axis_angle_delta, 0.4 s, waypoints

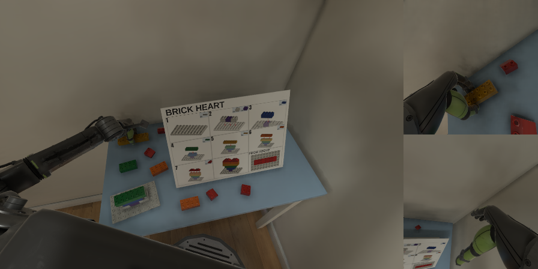R 585 -109 549, -1 0 -100, 100 0 -1, 96, tips 15 -12 123, 21 106 124, 4 106 125, -13 107 122, -28 104 102. L 458 420 17, 0 0 -100, -88 -47 0, 30, tips 15 -23 125, 24 -68 126, 6 -68 125, -10 -40 66, -21 -39 60. Base. Camera 95 21 651, 58 15 -80, 25 -97 0

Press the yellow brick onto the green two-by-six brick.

right position: 0.0 0.0 0.0
left position: -0.3 -0.4 3.4; rotation: 0.00 -0.05 -1.00 6.5; gripper: 1.2; thumb: 0.1 -1.4 -0.3; index: -0.1 0.7 -0.2; middle: 0.0 0.4 -0.2; ring: 0.0 0.0 -0.3; little: 0.0 0.0 -0.3
base: 0.0 0.0 0.0
